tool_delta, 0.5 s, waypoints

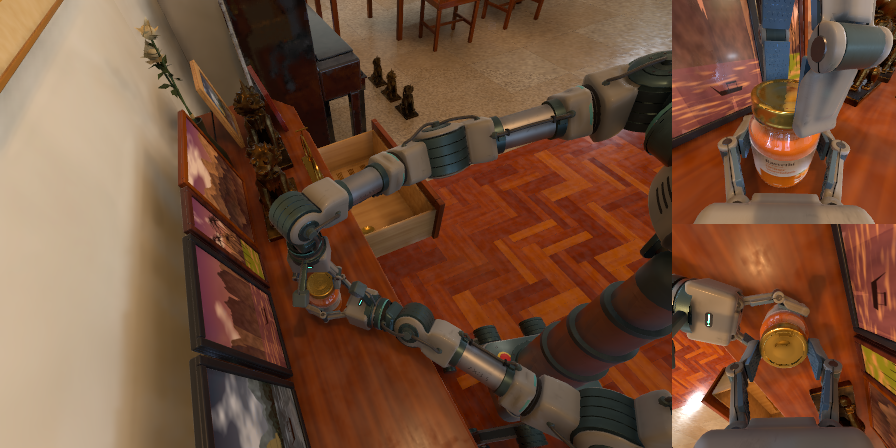R -112 593 314, 0 100 0, -100 0 5, 59. L -123 648 316, -89 14 43, 43 -1 90, 70. Base. Camera 897, -10 78 62, 99 13 0

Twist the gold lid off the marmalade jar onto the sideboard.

R500499501500500500490 L500501499500500500490 B500500500
